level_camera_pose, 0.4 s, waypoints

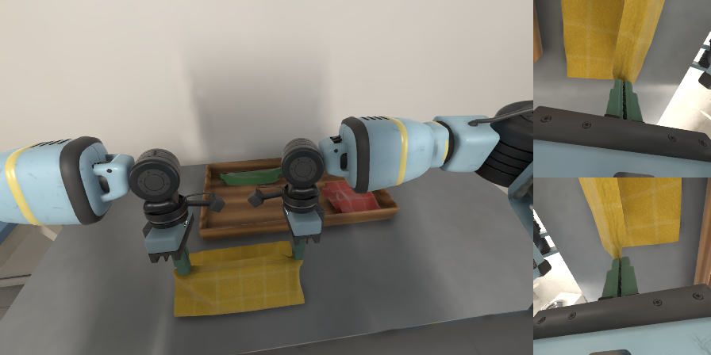R 67 419 195, 3 94 -34, -12 34 93, 2. L -169 419 164, 4 94 -34, 11 -34 -93, 2. Base. Head -7 45. Camera 511, 0 70 71, 100 0 0
R517605299503594466488534593002 L458605291504594466511466407002 B500500500 E500500

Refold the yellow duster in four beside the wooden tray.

R516610305504593463489538592003 L457610298504592462511462408003 E501500
